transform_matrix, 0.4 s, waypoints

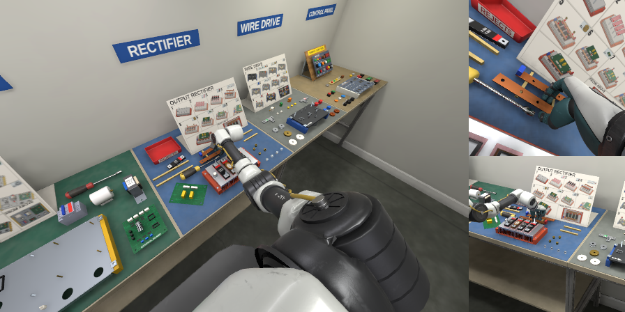R 605 -395 18, 3 0 -100, 100 0 3, 25, tips 15 27 124, 24 67 125, 7 67 125, -10 42 56, -22 42 51. Base. Head -39 48. Camera 53 -55 698, 52 -42 -75, -63 -77 0
matrix: -0.002 1.000 0.030 0.605 1.000 0.002 0.002 -0.395 0.002 0.030 -1.000 0.018; gripper: 0.025; thumb: 0.015 0.027 0.124; index: 0.024 0.067 0.125; middle: 0.007 0.067 0.125; ring: -0.010 0.042 0.056; little: -0.022 0.042 0.051
base: 0.000 0.000 0.000
head: -0.685 0.838

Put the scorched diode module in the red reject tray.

matrix: -0.002 1.000 0.030 0.605 1.000 0.002 0.002 -0.395 0.002 0.030 -1.000 0.021; gripper: 0.031; thumb: 0.015 0.023 0.124; index: 0.024 0.069 0.125; middle: 0.006 0.070 0.126; ring: -0.010 0.040 0.064; little: -0.021 0.040 0.057
